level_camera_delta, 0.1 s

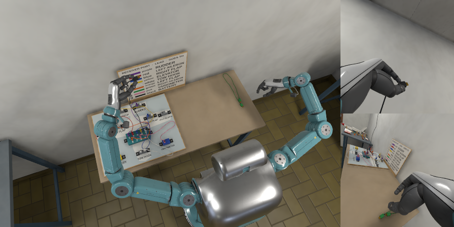R 525 1115 658, -28 95 -14, -85 -18 50, 15, tips 15 26 124, 15 68 126, 7 44 74. L -164 721 491, 67 19 72, 39 73 -55, 3, tips 16 -35 124, 15 -61 125, 7 -45 64. Base. Camera 1356, -2 90 43, 100 2 0

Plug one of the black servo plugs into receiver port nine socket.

R500500500500500500501t500499501i500500500m500500500 L466458497513490498497t501488496i502513496m500500499
